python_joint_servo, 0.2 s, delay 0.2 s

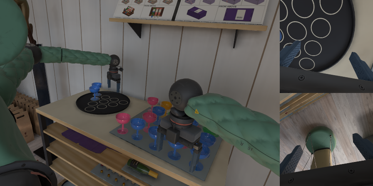R joints 95 60 -79 141 -76 98 -97, 482 -204 235, 0 0 -100, 0 -100 0, 110. L joints 111 60 -117 83 101 -82 15, 844 565 153, 0 0 -100, -7 -100 0, 108. Torso joints 645. Base. Camera 81 -407 611, 68 63 -37, 69 -72 6
right.servo_j([1.667, 1.038, -1.376, 2.460, -1.329, 1.706, -1.699])
right.gripper.move(0.110)
left.servo_j([1.937, 1.048, -2.047, 1.445, 1.763, -1.439, 0.267])
left.gripper.move(0.108)
torso.move(0.645)
base.move(0.000, 0.000, 0.000)

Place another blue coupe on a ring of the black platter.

right.servo_j([1.667, 1.037, -1.376, 2.461, -1.329, 1.706, -1.697])
left.servo_j([1.918, 0.948, -2.034, 1.497, 1.784, -1.406, 0.304])
